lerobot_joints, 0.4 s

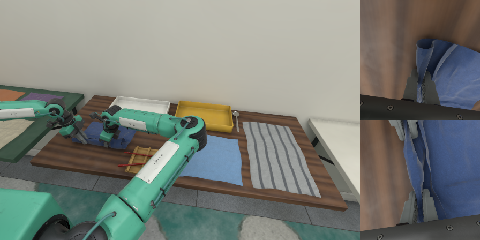R joints 99 32 -104 102 -81 59 -19, 585 -38 17, 7 35 -93, 100 -7 5, 10. L joints 96 36 -101 101 -77 63 -33, 591 76 19, 2 -36 -93, 100 -7 5, 9. Torso joints 472. Base. Camera -41 -431 698, 78 4 -62, 8 -100 4
{"right_j1.pos": 98.8, "right_j2.pos": 31.8, "right_j3.pos": -104.0, "right_j4.pos": 102.2, "right_j5.pos": -80.8, "right_j6.pos": 58.6, "right_j7.pos": -19.2, "right_grip.pos": 9, "left_j1.pos": 96.3, "left_j2.pos": 36.3, "left_j3.pos": -100.7, "left_j4.pos": 100.8, "left_j5.pos": -77.4, "left_j6.pos": 62.8, "left_j7.pos": -33.4, "left_grip.pos": 8, "t1.pos": 471.5, "forward.pos": 0.0, "left.pos": 0.0, "turn_left.pos": 0.0}

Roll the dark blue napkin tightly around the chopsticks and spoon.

{"right_j1.pos": 98.5, "right_j2.pos": 31.3, "right_j3.pos": -103.8, "right_j4.pos": 99.9, "right_j5.pos": -76.0, "right_j6.pos": 60.2, "right_j7.pos": -21.8, "right_grip.pos": 7, "left_j1.pos": 95.8, "left_j2.pos": 35.6, "left_j3.pos": -100.2, "left_j4.pos": 98.8, "left_j5.pos": -74.1, "left_j6.pos": 65.0, "left_j7.pos": -34.8, "left_grip.pos": 6, "t1.pos": 472.2, "forward.pos": 0.0, "left.pos": 0.0, "turn_left.pos": 0.0}
